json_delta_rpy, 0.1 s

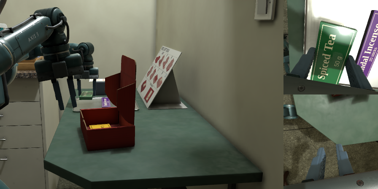R 377 -219 983, 16 2 -99, 97 15 16, 21. L 395 421 863, 0 0 -100, 100 -6 0, 57. Base. Camera 467 -985 1185, 13 96 -23, 99 -13 1

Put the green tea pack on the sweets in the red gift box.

{"left": {"position": {"x": -2.4, "y": -23.7, "z": 9.7}, "rotation": {"roll": -0.1, "pitch": -0.3, "yaw": 1.5}, "grip": 0.47}}
